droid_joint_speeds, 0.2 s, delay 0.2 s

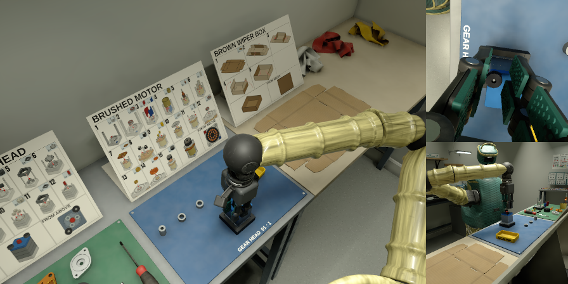R joints 118 46 89 129 -63 -93 -16, 502 -98 123, 1 1 -100, 99 17 1, 23. Torso joints 448. Camera 113 147 890, 61 -28 -74, -40 -92 1

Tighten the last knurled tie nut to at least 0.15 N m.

[0.10, 0.20, 0.10, -0.21, 0.12, -0.29, -0.30, 0.56, -0.004]
